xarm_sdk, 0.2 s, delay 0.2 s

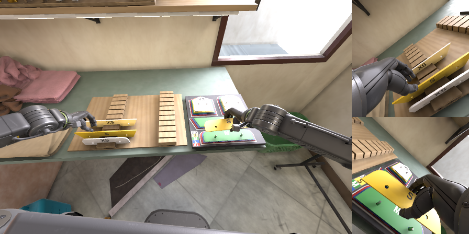R 491 -193 110, 9 7 -99, 97 20 10, 49, tips 12 8 104, 17 69 105, 4 69 105, -10 69 102, -23 65 91. L 434 386 100, 2 -14 -99, -99 -13 0, 14, tips 13 -26 105, 20 -53 105, 5 -52 105, -8 -34 55, -18 -32 50. Base. Head 4 51. Camera 128 6 582, 63 5 -78, 8 -100 0
right.set_servo_cartesian([491.5, -193.0, 110.5, 174.3, -2.9, 102.0])
right.set_gripper_position(512)
right.move_thumb(12.2, 7.8, 104.3)
right.move_index(17.3, 69.1, 105.4)
right.move_middle(3.6, 68.8, 104.8)
right.move_ring(-10.2, 68.7, 101.9)
right.move_little(-23.1, 64.7, 91.4)
left.set_servo_cartesian([434.3, 386.4, 100.1, 179.9, -8.2, -82.3])
left.set_gripper_position(150)
left.move_thumb(12.7, -25.7, 104.6)
left.move_index(19.6, -52.7, 105.4)
left.move_middle(5.0, -52.2, 105.3)
left.move_ring(-8.5, -33.9, 55.5)
left.move_little(-17.7, -32.4, 50.0)
base.move(0.0, 0.0, 0.0)
head.move(4.4, 51.0)

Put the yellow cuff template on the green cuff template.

right.set_servo_cartesian([483.1, -206.6, 69.9, 179.9, -5.1, 100.3])
right.set_gripper_position(359)
right.move_thumb(11.8, 21.7, 102.7)
right.move_index(17.0, 62.9, 105.1)
right.move_middle(3.9, 63.6, 103.7)
right.move_ring(-9.9, 66.6, 101.8)
right.move_little(-23.2, 64.6, 91.4)
left.set_servo_cartesian([434.7, 386.4, 100.2, 179.9, -8.2, -82.3])
left.set_gripper_position(148)
left.move_thumb(12.9, -25.7, 104.6)
left.move_index(19.7, -51.9, 105.4)
left.move_middle(4.5, -51.8, 105.2)
left.move_ring(-8.5, -34.0, 55.5)
left.move_little(-17.8, -32.9, 49.4)
base.move(0.0, -0.1, 0.0)
head.move(4.5, 51.0)
